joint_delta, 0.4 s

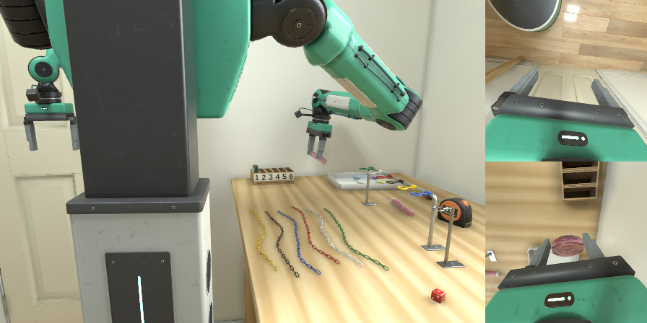R joints 38 51 -36 84 -113 92 -87, 609 -432 115, 0 14 -99, 97 24 4, 66. L joints 120 -15 138 142 101 44 61, 315 388 202, 0 0 -100, 0 100 0, 110. Torso joints 719. Base. Camera -571 -141 333, 98 -1 -20, -1 -100 -1

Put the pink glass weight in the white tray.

R495536437516357455500490 B500500500
